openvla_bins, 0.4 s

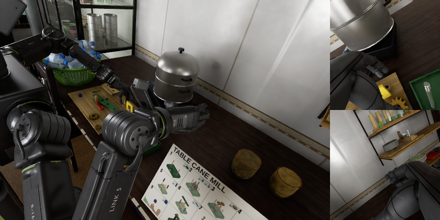R 54 -12 461, 12 -27 95, 99 12 -9, 81, tips 13 -10 103, 18 89 104, 3 90 105, -11 90 102, -24 88 86. L -215 -54 998, 3 88 47, -70 36 -62, 62, tips 13 -2 104, 20 -76 106, 6 -76 106, -8 -34 55, -18 -33 50. Base. Camera 752, 14 -79 -59

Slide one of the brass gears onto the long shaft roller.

128 128 128 128 128 128 255 128 128 128 128 128 128 128 128 128 128 128 128 128 128 128 108 138 172 120 116 104 194 128 128 128 128 128 128 128 128 128 128 128 128 128 128 128 128 128 128
